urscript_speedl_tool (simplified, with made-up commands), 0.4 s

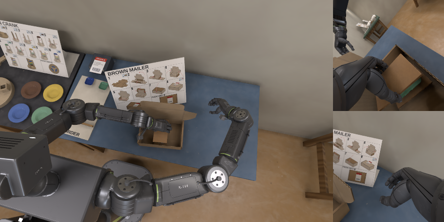R 238 907 367, -50 86 6, 0 -7 100, 28, tips 13 19 104, 18 60 105, 4 60 105, -10 60 103, -23 62 92. L -19 997 273, 1 99 12, -100 0 10, 70, tips 13 2 104, 18 -81 105, 3 -81 105, -11 -81 102, -24 -76 91. Base. Camera 1098, 1 93 36, 100 -1 0

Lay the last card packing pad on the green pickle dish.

right: speedl(in_tool([-0.001, 0.000, 0.000, 0.00, 0.00, 0.00]), a=5)
right: rq_move(165)
right: set_thumb([0.000, 0.000, 0.000])
right: set_index([0.000, 0.000, 0.000])
right: set_middle([0.000, 0.000, 0.000])
right: set_ring([0.000, 0.000, 0.000])
right: set_little([0.000, 0.000, 0.000])
left: speedl(in_tool([0.015, 0.000, 0.140, 0.00, 0.00, 0.00]), a=5)
left: rq_move(80)
left: set_thumb([0.001, 0.005, 0.000])
left: set_index([0.002, -0.003, 0.000])
left: set_middle([0.000, 0.000, 0.000])
left: set_ring([0.000, 0.000, 0.000])
left: set_little([0.000, 0.000, 0.000])
set_base([0.000, 0.000, 0.000])
